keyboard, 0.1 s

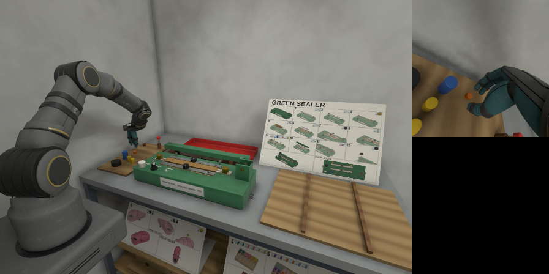R -356 367 930, -4 100 3, -65 -5 76, 26, tips 13 20 104, 20 59 105, 5 59 105. Base. Camera 437, -1 34 94, 100 3 0

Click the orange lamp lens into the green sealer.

> a1 f1 w2
